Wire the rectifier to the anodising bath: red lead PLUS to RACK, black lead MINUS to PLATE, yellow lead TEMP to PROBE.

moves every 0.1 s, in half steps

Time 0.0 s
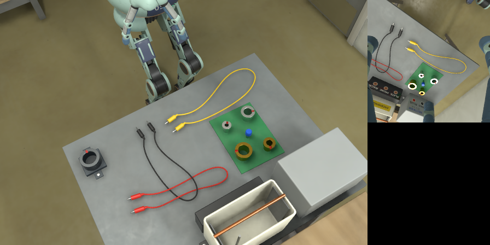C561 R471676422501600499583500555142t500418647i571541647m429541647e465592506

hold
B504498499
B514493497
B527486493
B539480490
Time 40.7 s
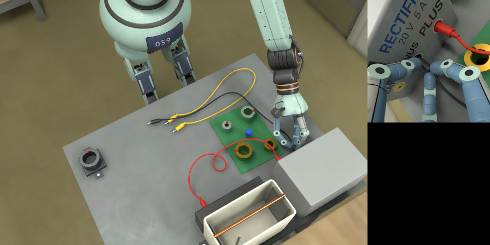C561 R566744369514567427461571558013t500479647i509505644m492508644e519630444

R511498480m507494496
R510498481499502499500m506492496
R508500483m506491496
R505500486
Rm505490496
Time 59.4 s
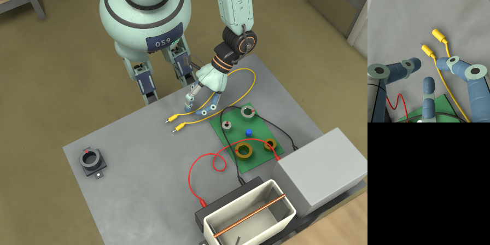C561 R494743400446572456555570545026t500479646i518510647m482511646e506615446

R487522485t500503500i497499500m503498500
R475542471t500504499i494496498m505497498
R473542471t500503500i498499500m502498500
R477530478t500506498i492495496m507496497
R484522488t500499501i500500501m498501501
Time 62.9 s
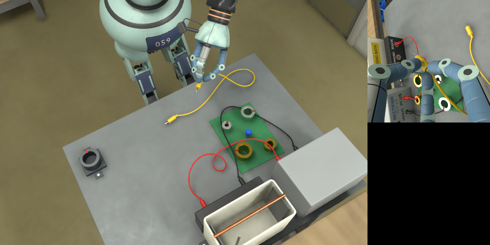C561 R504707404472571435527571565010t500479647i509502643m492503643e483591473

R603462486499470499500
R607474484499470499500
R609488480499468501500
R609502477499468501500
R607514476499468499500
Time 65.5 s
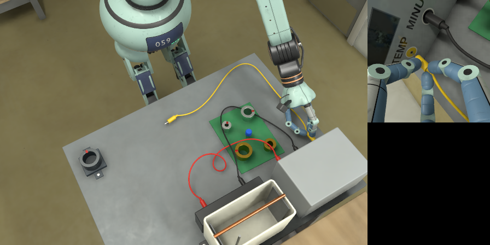C561 R578746379532569435470573562010t500479647i509502643m492503643e520628446

R508498489
R510496484
R510496481
R510498481
R510498481
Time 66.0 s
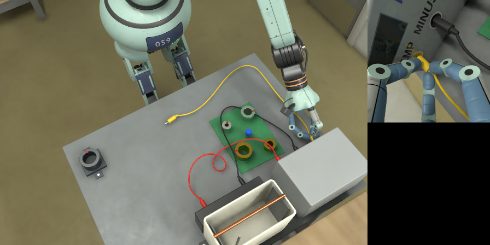C561 R580745376532569435470572562011t500479647i510504643m492505643e520630445

R511498480
R510498481m508495495
R508498483i491496496
Ri491495495m508493495
Ri491495496m508493496
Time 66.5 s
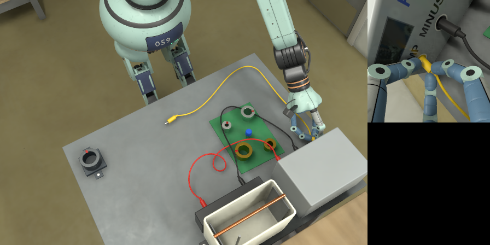C561 R581744375532569435470572563013t500479647i510507643m493508643e520630445

hold
hold
R501504493
R497506500
R496506504
R496504507i492498496m509496496
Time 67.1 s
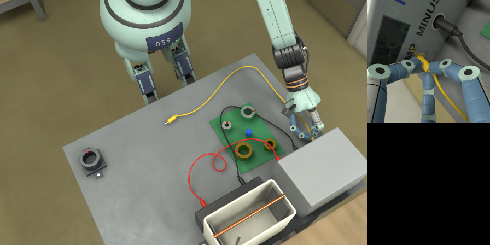C561 R580745376532569435470572562010t500479647i509503643m492504644e520630445

Ri492499497m509498496
R497502503i493500497
hold
Ri493501497m509500496
Ri510509504m490508503
Ri512511504m487510503
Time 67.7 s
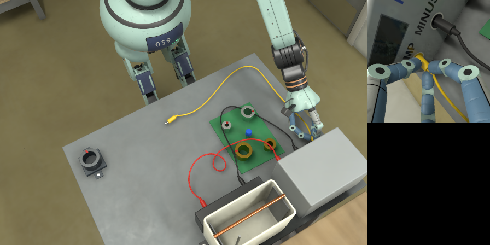C561 R580745376532569435470573562011t500479647i510503644m491504644e520630445

Ri513511504m486511503
Ri505504501m493505501
R500498500i500499500m499500500
R497486506m503498500
R493472510500502500500i498498500
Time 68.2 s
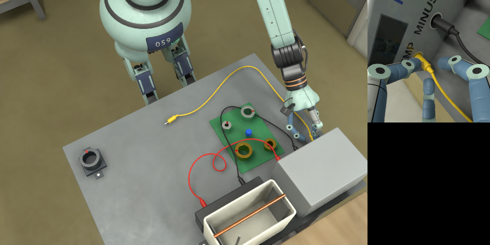C561 R579744377532569435470572562029t500479647i520511647m480512647e520628446

R486458517500504500500
R475454523500508500500i499500500
R454462528501520501500
R430480529501532501500
R413494532501542501500
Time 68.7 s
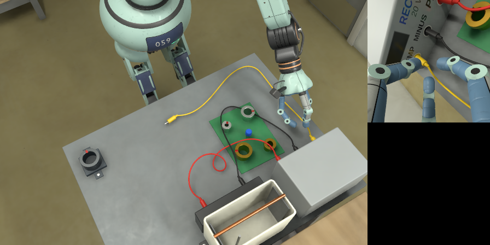C561 R569735383522569431479572566026t500479647i518511647m482511647e515618452

R403502534501548501500
R400506534501550501500
R400506534501550501500
R397506534501550501500
R397506534501552501500
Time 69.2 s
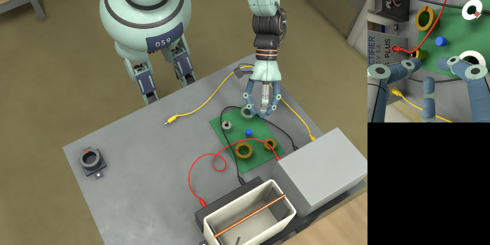C561 R541736393491570429510571570026t500479647i518511647m482511647e513614456

R400506534501552501500
R397506534501550501500
R396506533503552500500
R396504533501552499500
R397506534500552500500
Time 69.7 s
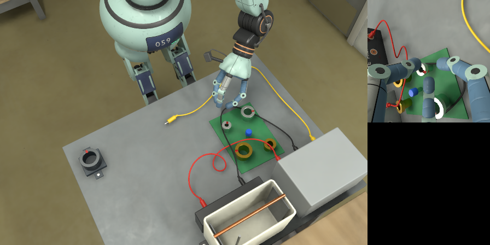C561 R513737402461572442541570559026t500479647i518511647m482511647e509611455

R400508531501550501500
R413514524501542501500
R427522518501534501500
R449530509500522500500
R475530500500510500500
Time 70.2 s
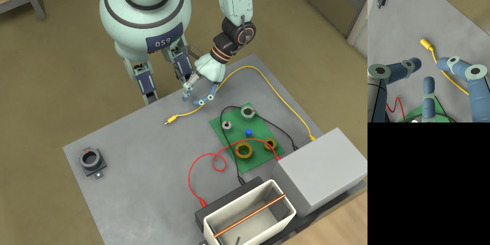C561 R492741409444572459558570542026t500479647i518511647m482511647e507613449

R489518497
hold
R500500500
hold
R499502499500502500500
R491506492500512500500
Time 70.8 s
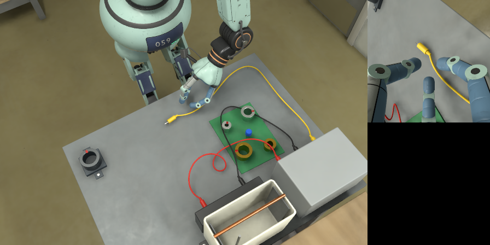C561 R490744408443572460559570541026t500479647i518511647m482511647e507615447

R481510482500524500500
R477512478500528500500
R477512478500530500500
R476512479500530500500
R476514479500528500500
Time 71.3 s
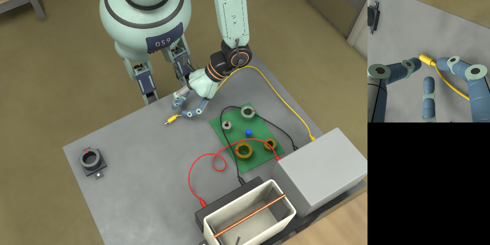C561 R484747403435572476567570525026t500479647i518511647m482511647e505620440

R483518486500516500500
R487522493500506500500
R491522497
R494520500
R497518500
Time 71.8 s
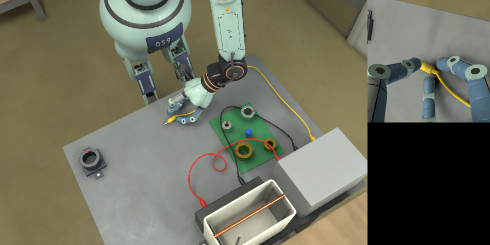C561 R480752402433572481569570519026t500479647i518511647m482511647e505625435

R500516500
Ri500501500
Rm499503501
Ri500505501
Rm499505501
Ri492499501m508498501
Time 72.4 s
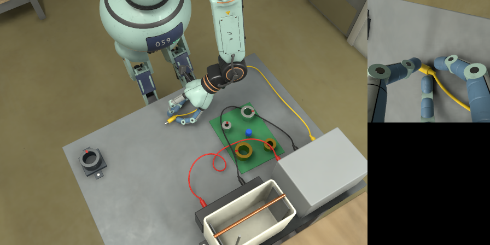C561 R481754402433572481569570519023t500479647i518507646m482507646e505626435

Ri486496495m513496495
Ri488496495
Ri496500498m505499498
Ri493499498m506498498
Ri492499497m507498497
